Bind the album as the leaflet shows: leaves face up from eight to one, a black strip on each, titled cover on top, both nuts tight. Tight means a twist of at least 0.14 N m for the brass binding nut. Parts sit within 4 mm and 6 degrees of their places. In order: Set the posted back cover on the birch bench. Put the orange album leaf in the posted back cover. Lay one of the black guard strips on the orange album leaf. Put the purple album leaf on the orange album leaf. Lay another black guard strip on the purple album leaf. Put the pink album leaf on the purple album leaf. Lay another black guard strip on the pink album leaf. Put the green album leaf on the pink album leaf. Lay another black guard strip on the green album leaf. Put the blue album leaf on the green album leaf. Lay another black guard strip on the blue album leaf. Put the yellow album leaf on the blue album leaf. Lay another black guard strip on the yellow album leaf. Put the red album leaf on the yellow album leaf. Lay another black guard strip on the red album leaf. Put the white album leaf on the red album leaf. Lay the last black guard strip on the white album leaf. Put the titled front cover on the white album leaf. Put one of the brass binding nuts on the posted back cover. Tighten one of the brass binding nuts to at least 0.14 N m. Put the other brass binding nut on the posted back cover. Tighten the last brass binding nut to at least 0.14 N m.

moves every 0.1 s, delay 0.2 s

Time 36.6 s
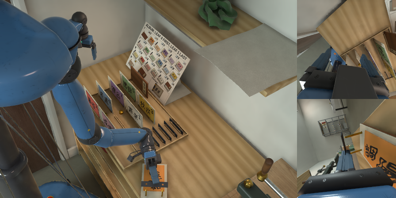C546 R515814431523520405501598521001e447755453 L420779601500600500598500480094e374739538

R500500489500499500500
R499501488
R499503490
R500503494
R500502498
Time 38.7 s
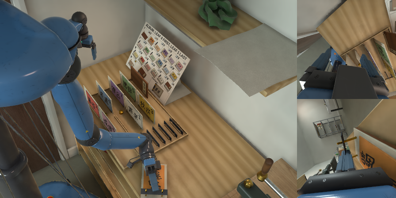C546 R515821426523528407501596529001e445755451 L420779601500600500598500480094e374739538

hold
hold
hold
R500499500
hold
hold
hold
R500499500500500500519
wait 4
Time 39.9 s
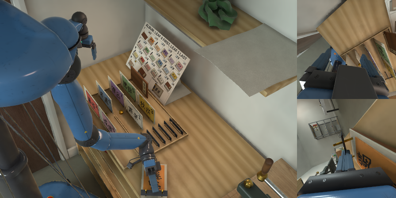C546 R515823425523532408501594533001e445755450 L420779601500600500598500480094e374739538

hold
R500500500
hold
R499498506
R496495515501500500500
R496493526506503498500
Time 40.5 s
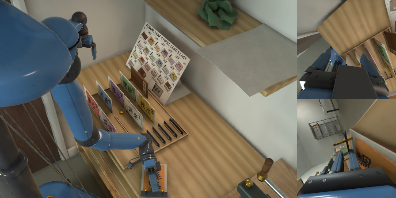C546 R515823426523532408501594533020e445755451 L420779601500600500598500480094e374739538

R498494536514508494500
R500494545521512492500
R500493549524513493500
R499491551526512494500
R498489553526512494500
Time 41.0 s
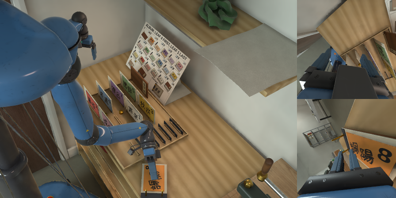C546 R514820442517548414512586550020e445755452 L420779601500600500598500480094e374739538

R497486555526512494500
R495484557527512494500
R494481559527513494500
R493478561526513495500
R490476562526512496500
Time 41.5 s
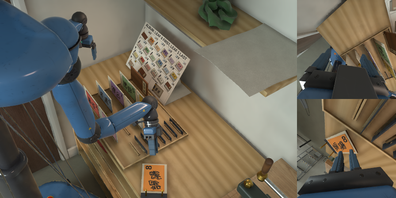C546 R512813472509582444536550579020e446755454 L420779601500600500598500480094e374739538

R487475562525512497500
R482475561523513499500
R476476560522513502500
R470479558519512505500
R465484556516512507500
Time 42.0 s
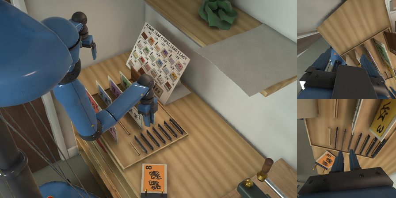C546 R506800506508599485558508581020e447755457 L420779601500600500598500480094e374739538

R461488555515512509500
R458492555514512511500
R458497552513511512500
R460502549512511512500
R469508540510509510500
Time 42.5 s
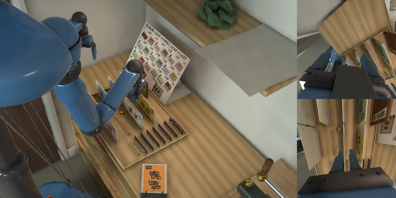C546 R486792537495599515575494566020e448754463 L420779601500600500598500480094e374739538

R481514525506505506500
R491513512503502503500
R498507504
hold
hold
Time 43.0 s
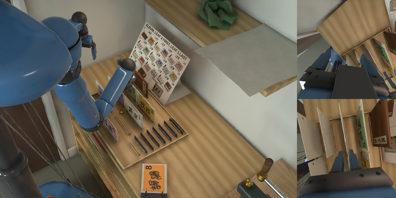C546 R472797555484594530583497555020e447753467 L420779601500600500598500480094e374739538

hold
hold
R498509503
R496519506
R495526508
